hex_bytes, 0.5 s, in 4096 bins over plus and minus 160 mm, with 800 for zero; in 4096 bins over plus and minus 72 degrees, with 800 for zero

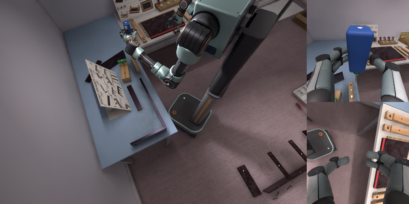R 92 823 1014, -36 93 4, -56 -25 79, 35, tips 0 -27 129, 12 26 131, -12 26 131. L -232 693 878, -23 23 95, 97 -1 24, 35, tips 0 26 145, 12 -26 146, -12 -26 146. Base. Camera 1043, -7 91 41, 100 7 0

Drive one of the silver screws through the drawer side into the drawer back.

800800800800800800B858008008008008008008008008003D170C94C7FF7F9808D75800800800800800800800800800800800800
